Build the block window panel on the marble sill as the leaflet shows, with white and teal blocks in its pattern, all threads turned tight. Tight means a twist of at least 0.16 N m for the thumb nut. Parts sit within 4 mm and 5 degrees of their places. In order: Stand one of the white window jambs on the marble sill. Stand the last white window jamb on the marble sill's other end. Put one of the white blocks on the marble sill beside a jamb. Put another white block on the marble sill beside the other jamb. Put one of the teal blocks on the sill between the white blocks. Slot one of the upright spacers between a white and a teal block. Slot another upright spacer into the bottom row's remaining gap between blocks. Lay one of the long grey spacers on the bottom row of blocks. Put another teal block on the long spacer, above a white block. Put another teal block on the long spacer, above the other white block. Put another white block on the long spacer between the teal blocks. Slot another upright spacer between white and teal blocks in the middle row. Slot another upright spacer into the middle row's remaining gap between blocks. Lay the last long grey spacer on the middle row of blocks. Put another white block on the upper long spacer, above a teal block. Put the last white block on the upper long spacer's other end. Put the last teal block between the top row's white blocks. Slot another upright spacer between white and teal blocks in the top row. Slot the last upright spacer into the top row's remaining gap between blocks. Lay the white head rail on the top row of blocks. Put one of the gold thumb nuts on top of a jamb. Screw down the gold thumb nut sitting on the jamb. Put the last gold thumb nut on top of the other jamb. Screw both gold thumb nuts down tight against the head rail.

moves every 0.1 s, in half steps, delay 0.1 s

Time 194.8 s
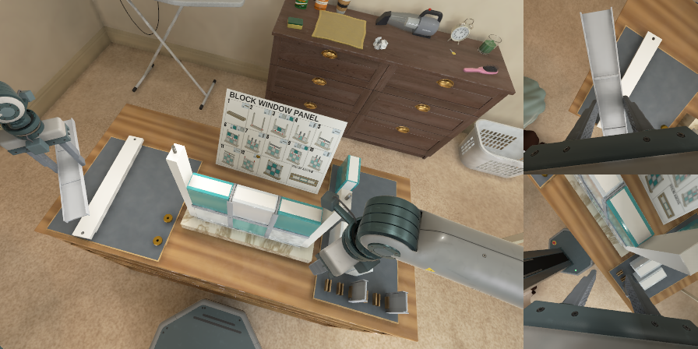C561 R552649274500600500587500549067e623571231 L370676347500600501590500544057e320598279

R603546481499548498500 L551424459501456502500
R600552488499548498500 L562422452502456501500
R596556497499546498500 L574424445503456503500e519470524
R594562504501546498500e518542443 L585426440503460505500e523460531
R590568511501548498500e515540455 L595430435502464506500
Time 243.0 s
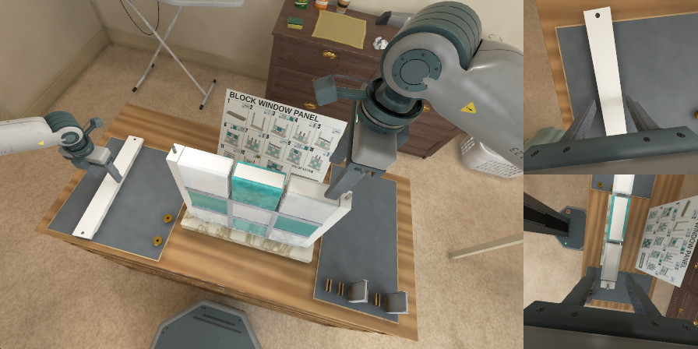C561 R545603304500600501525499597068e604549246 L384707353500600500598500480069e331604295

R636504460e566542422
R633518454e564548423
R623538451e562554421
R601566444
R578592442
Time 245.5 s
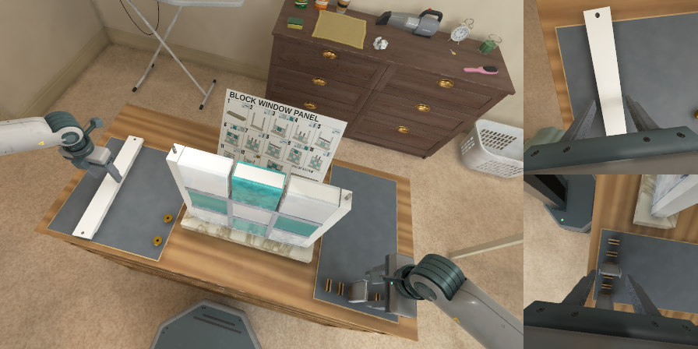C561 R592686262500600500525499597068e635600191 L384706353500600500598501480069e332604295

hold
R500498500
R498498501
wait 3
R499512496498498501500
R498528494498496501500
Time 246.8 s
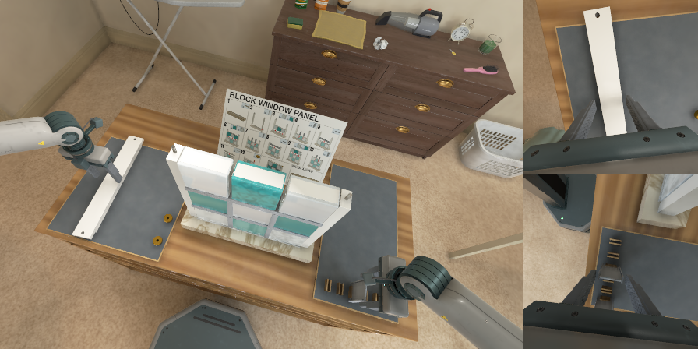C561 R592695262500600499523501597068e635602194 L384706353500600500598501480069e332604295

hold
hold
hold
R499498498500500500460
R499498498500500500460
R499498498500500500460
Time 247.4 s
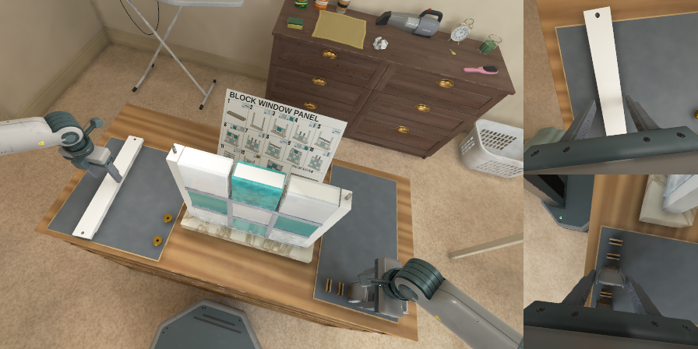C561 R592699262500600500523500597068e635603195 L384706353500600500598501480069e332604295

R499500498500500500490
R499498498500500500490
R499498498500500500490
R499496498
R499478498e502488499
R499454498e501484489
R499424498e499478482
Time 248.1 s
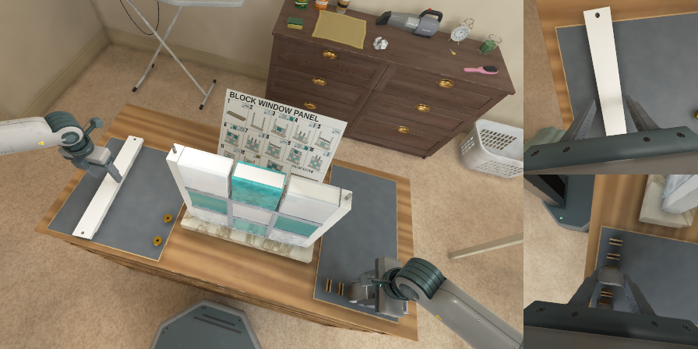C561 R592697262500600499523501597056e635603195 L384706353500600500598501480069e332604295

R499402498e501476479
R499382498e501472479
R498370499e499468488
R490364501e498464501
R478366504e498458515
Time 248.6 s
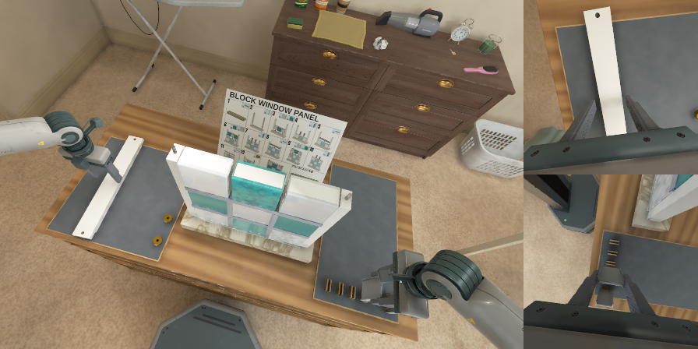C561 R592675262500600500524500597056e635597190 L384706353500600500598501480069e332604295

R465368507
R453372510
R444374515
R438378516
R432382518e483426567
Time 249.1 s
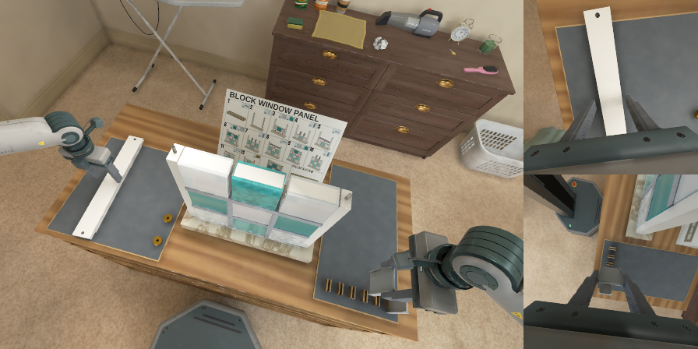C561 R584649264500600500523500597056e634588195 L384706353499600500598501480069e332604295

R424388518e477420570
R413398521501502502500e467416579
R401408526e459414587
R392420529e451414594
R386430532e441416598
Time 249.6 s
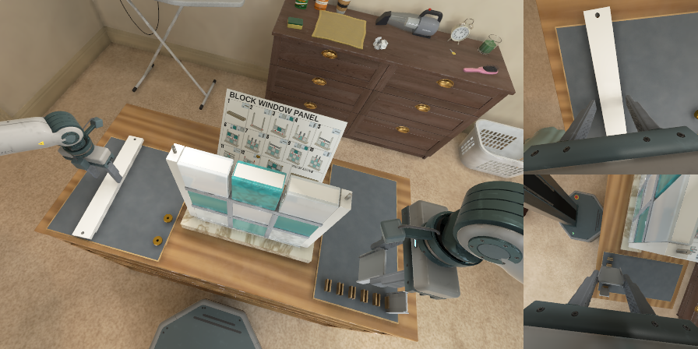C561 R565624270500600500524500597056e628570211 L384706353499600500598501480069e332604295

R383438533e433418599
R383440533
R383440533
R383440533500502500500
R383440533e408430581
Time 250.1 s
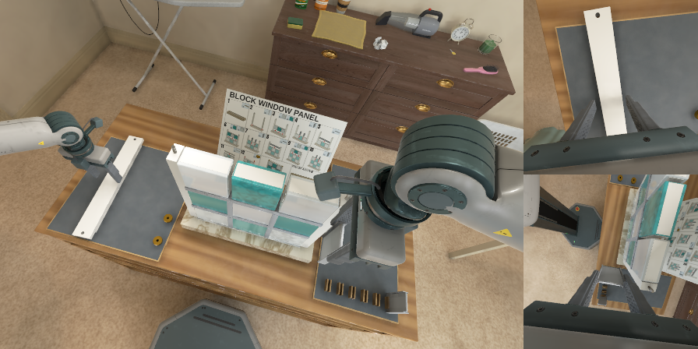C561 R540610277500600499524501597056e614552232 L383707353500600500598501480069e332604295

R383440533e403432571
R382440531e401436564
R383440533e399444562
R386442537e396452561
R391446548e396460559
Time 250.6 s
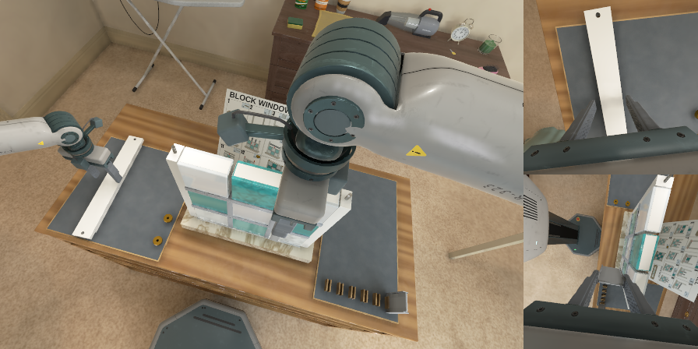C561 R514598286501600499525501597056e592537248 L383707353500600500598501480069e331604295

R406458566e400476560
R424472588502502501500
R449488605
R470500613
R487514605
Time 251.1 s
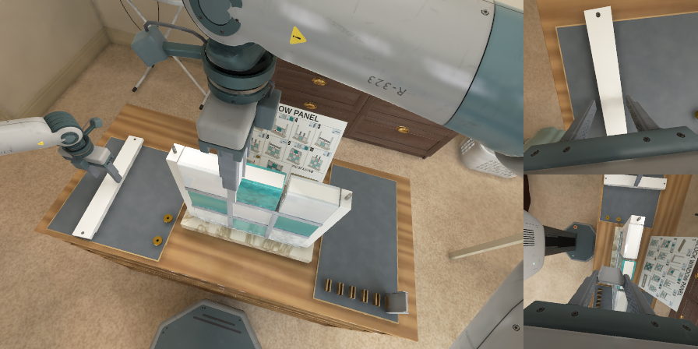C561 R496590303500600499526501597056e571532261 L383707353500600500598500480069e332604295

R493526591
R498534556
R500536525e491520521
R503526503e500510508
hold
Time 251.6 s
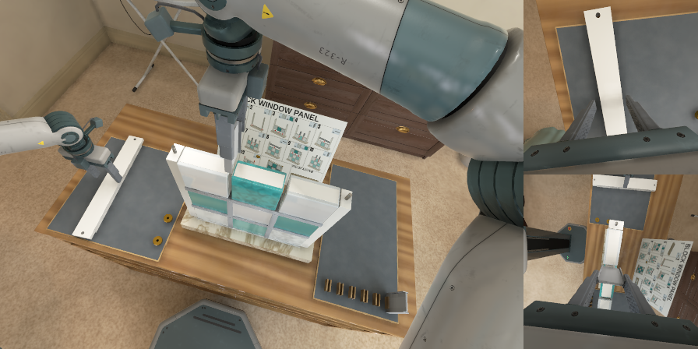C561 R494597318500600499526501597056e564538270 L383707354500600500598500480069e331604295

R503502495
hold
hold
hold
hold
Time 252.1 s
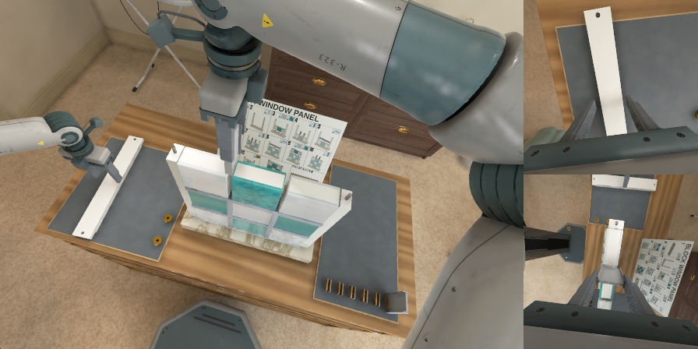C561 R494598318500600500526500597056e564538270 L383707353500600500598500480069e331604295

R505498495
hold
hold
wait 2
R501506496
R500512494500498500500
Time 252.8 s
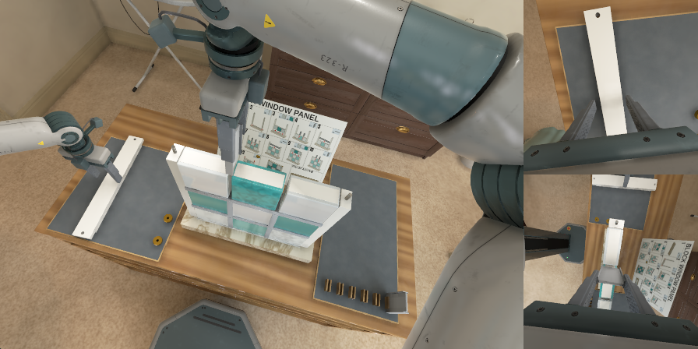C561 R494598318500600500526500597056e565538270 L383707353500600500598500480069e331604295

R500518494
R501518496
R501520496
R503522497
R503530497
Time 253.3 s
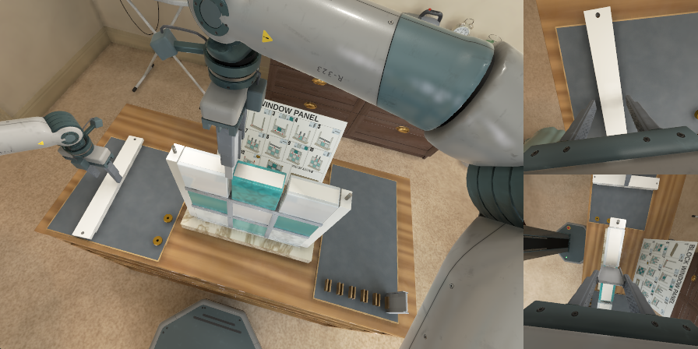C561 R494602318500600500525500597056e565540271 L383707353500600500598500480069e331604295

R503540497
R501552496
R501560496
R501568496
R501568498e507530517
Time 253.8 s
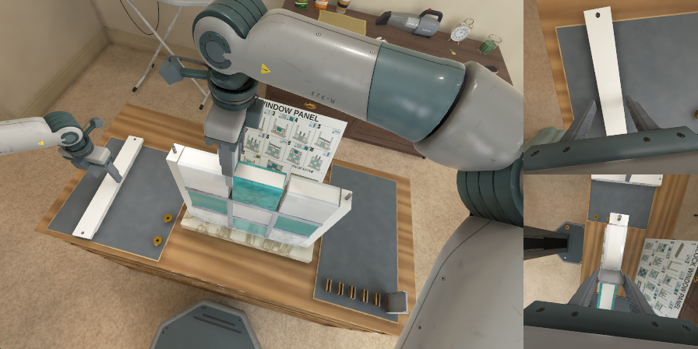C561 R494612318500600500525500597056e567544273 L383707353500600500598500480069e331604295

R501570498e505530517
R501566496e504528515
R501558496
R501546496
R501526498
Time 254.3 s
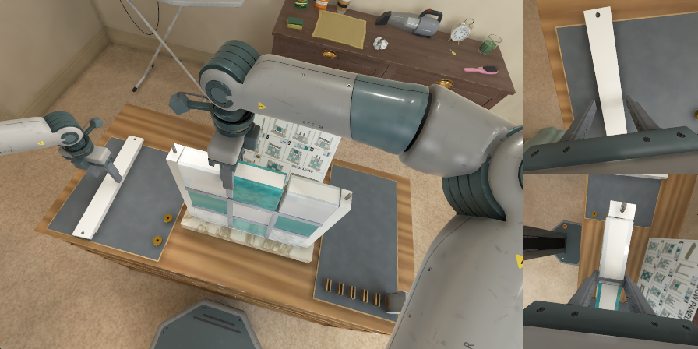C561 R494627318500600500525500597056e568550276 L383707353500600500598500480069e331604295

hold
hold
hold
hold
R501504498501500502513
hold
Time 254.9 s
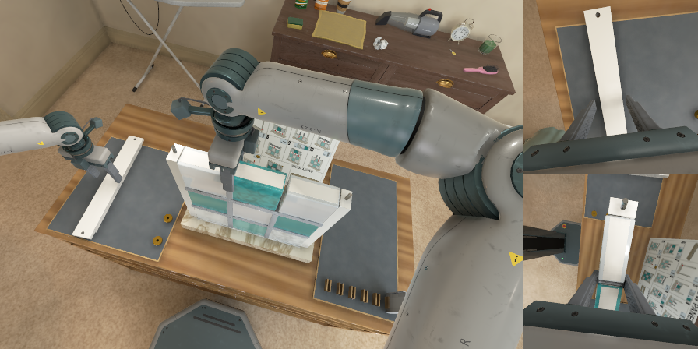C561 R494629318500600500525500597056e568552277 L383707353500600500598500480069e332604295

hold
hold
R503486495
R503466495
R503438495
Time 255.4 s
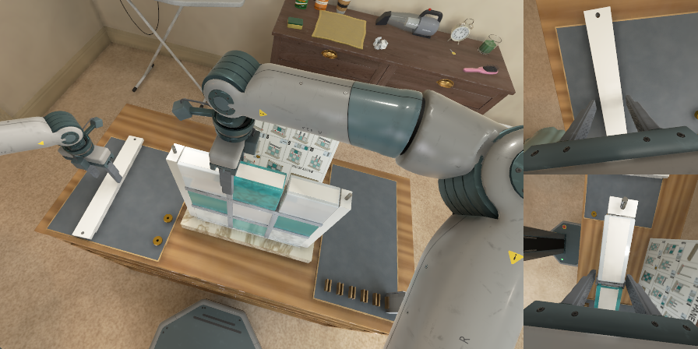C561 R494629318499600500525500597069e569552277 L383707353500600500598500480069e331604295

R503412495
R523404486
R558418468e540464454
R595440452
R616458440
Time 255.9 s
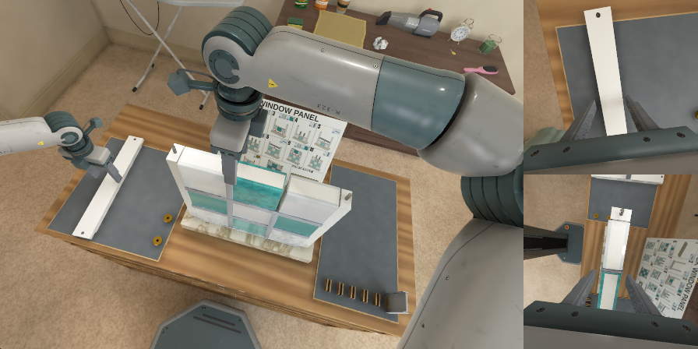C561 R497613316499600500525500597069e571545271 L383707354500600500598500480069e331604295

R624468436
R624470436499502498500
R622472437e590506418
R620476437e587510415
R622484437e586520413
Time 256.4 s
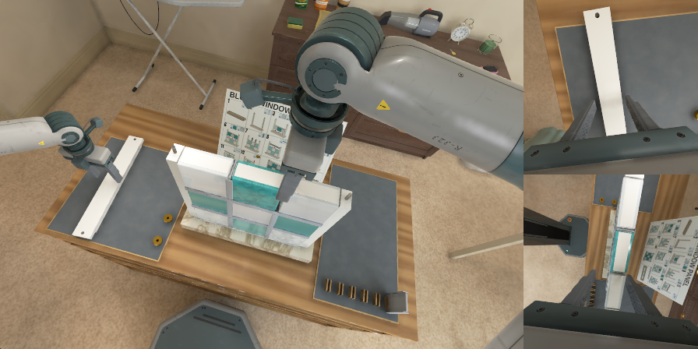C561 R523606303499600501526500597069e593544254 L384706353500600500598500480069e331604295

R624492436e586532413
R626506436e584542411
R624520436e580550411
R620534437e576558412
R615546441e570566413
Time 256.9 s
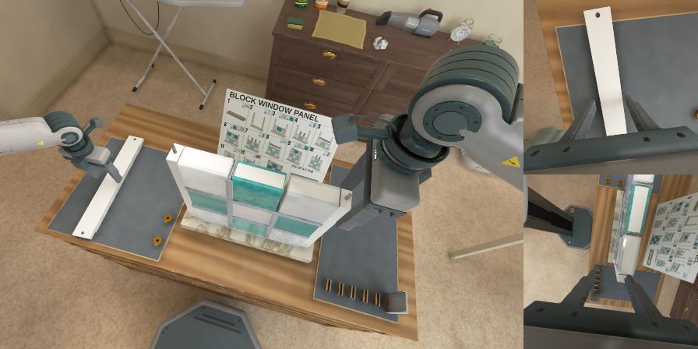C561 R549605290499600500526500597069e612551234 L384707353500600500598500480069e331604295

R609560442e564572415
R603572446e556574417
R596584450
R591592453500502500500
R585598455
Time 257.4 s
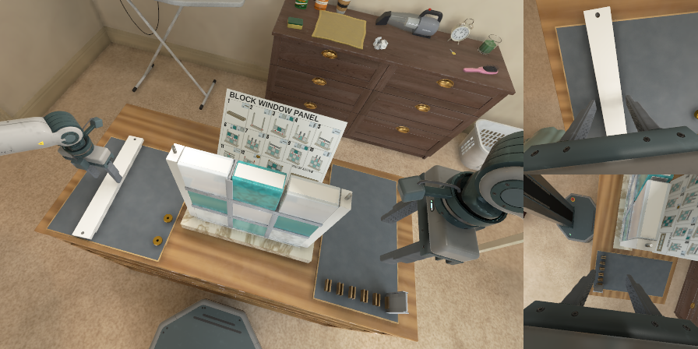C561 R571617279499600500526500597069e627567214 L384707353500600500598500480069e331604295

R581600456
R579602456
R579602456
R580602458499502498500
R580602458
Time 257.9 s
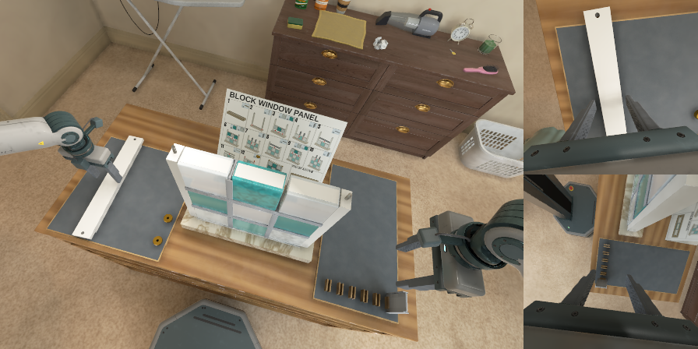C561 R591641269499600500527500596069e634585196 L384706353500600500598500480069e332604295

R580602458
R582602458
R580602458
R580602458
R574598460
